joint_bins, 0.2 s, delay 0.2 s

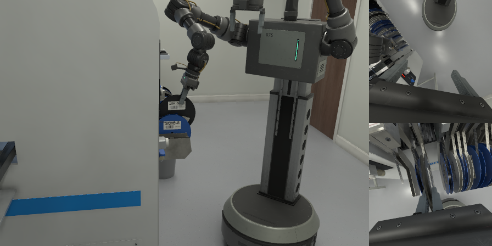R joints 115 29 -130 118 -69 -8 39, 516 -303 941, 24 -24 -94, -71 -70 0, 9. L joints 158 -12 -134 81 -28 73 -160, 456 -38 1276, 0 0 -100, 0 100 0, 110. Torso joints 722. Camera 1847 614 1416, -78 -53 -34, -57 82 3

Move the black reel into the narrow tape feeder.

116 130 130 121 129 119 122 15 128 128 128 129 128 127 128 255 128
